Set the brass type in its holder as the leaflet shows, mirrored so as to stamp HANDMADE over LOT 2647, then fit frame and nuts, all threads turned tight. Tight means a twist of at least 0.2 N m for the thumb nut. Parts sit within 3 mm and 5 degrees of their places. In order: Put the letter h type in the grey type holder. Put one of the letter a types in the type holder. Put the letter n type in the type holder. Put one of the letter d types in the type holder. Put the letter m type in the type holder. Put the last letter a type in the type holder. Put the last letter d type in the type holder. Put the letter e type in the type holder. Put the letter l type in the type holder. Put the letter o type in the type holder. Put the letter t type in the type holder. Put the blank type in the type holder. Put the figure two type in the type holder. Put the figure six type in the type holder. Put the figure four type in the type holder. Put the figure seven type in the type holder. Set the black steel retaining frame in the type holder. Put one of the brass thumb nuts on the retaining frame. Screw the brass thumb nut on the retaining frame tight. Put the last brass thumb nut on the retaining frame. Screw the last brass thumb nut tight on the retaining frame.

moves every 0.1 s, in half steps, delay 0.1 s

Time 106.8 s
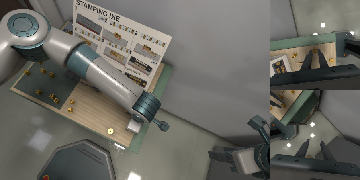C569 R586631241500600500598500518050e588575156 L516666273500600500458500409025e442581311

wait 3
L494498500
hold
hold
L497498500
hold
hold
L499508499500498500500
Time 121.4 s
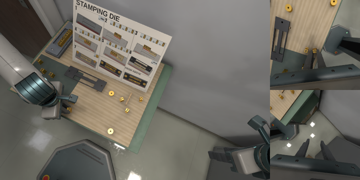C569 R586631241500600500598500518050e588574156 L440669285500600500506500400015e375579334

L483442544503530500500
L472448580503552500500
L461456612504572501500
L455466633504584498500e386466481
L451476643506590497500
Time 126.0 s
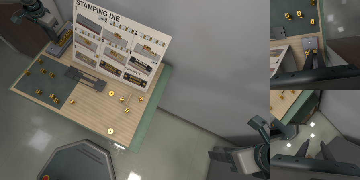C569 R585631241500600500598500518050e588574156 L412668375500600500409500542015e344578329

hold
L499498499500500500500
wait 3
L499498499500500500510
L497500497500500500506
hold
hold
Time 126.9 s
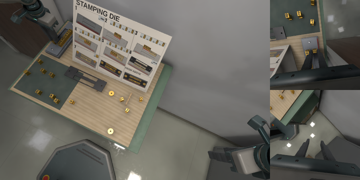C569 R585631241500600500598500518050e588574156 L412668375500600500409500542021e344578328

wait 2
L499496499
L499484499
L498468496500500500505
L509460484
L521462465
L547468435
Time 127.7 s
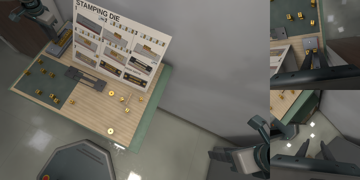C569 R585631241500600500598500518050e588574156 L413664373500600500409500542026e343576328

L572472406e529478508
L595478381
L609484369
L622490373500490500500
L633494384500478500500e611492522
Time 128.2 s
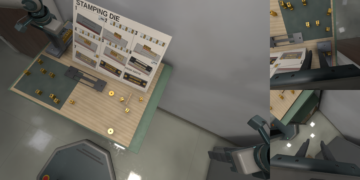C569 R585631241500600500598500518050e588574156 L427660357500600500409500542026e348573330

L645498395499454499500e632490520
L652498404499432499500
L657498411499414499500
L660498414499402499500
L660498414499398499500e667502489
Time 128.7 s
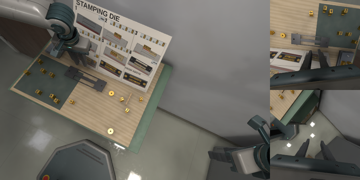C569 R586631241500600500598500518050e588574156 L459659335499600500400499504026e379571333

L660498414499396499500e669498477
L658498415500394500500
L658498415501394499500
L658500415501394499500
L658504415501394499500e662512435
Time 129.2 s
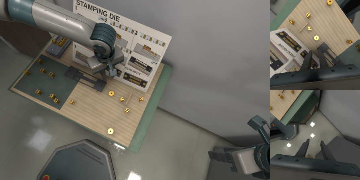C569 R586631241500600500598500518050e588574156 L491659318499600500422499438026e412571327

L656512416501396499500e662518424
L650520419501400499500e653526416
L628530431500416497500e629532421
L599534447500434497500e598538433
L560528468500458497500e561530456
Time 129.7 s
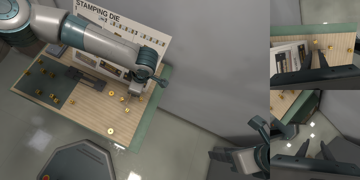C569 R586631241500600500598500518050e588574156 L521663303499600499477499403026e440576312

hold
hold
hold
L500500497
hold
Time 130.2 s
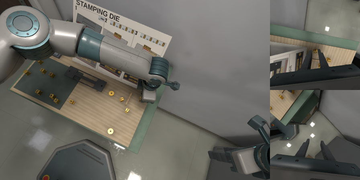C569 R585631241500600500598500518050e588574156 L526666300500600499491499400026e444578310

hold
hold
hold
L497506497501498499500
L497516497
L498526496
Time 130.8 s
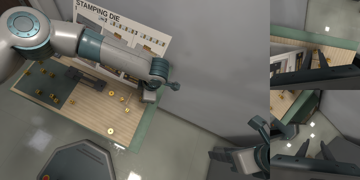C569 R586631241500600500598500518050e589574156 L527666300500600499491500400026e444578310

L497530497
L499524499
L499518499500500500500
hold
L496504499500500500474
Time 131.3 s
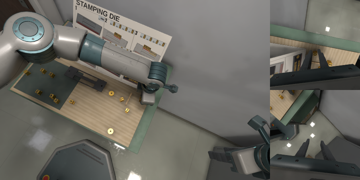C569 R586631241500600500598500518050e588574156 L527672300500600500491500400026e444582309

hold
hold
hold
L497496500
L497486500
L497472500
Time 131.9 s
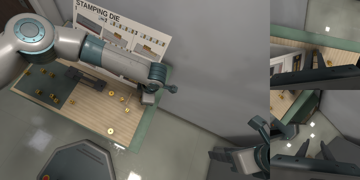C569 R586631241500600500598500518050e589574156 L527672300500600500491500400015e444582309

L499454499
L494444500
L479440508500494500500e485458510
L455440521499488501500
L418446541497478500500
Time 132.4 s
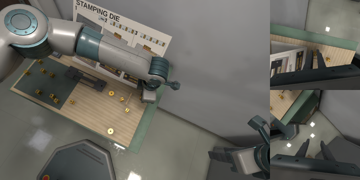C569 R586631241500600500598500518050e588574156 L525664301500600500493500400015e443577310

L383452560496468502500
L357462574494460500500e367464575
L343472580494456500500
L337484583494454500500
L334492583494454500500e341488556
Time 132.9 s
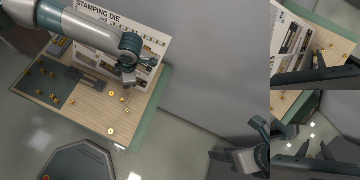C569 R585631241500600500598500518050e588574156 L499655315501600498519497402015e415567325

L333498585494454500500e337490545
L333498585494454500500
L333498585496454499500
L333498585496454499500
L333498585496454499500e340502504
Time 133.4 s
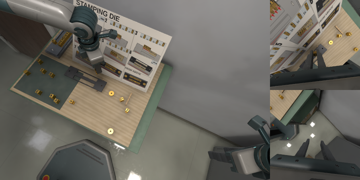C569 R586631241500600500598500518050e588574156 L470655330503600495546494411015e388566332

L333498585496454499500e344502494
L339498590496454499500e354506487
L343500597496454499500e365510480
L357502612497454497500e390512480
L370504627499454499500
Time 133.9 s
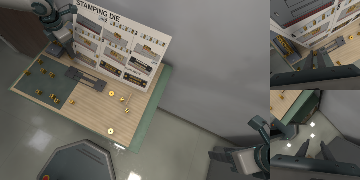C569 R585631241500600500598500518050e588574156 L438655348507600494571491430015e356567331

L383508637499454499500
L396514635499456499500
L415518615500464497500
L436520586501472499500
L461514551
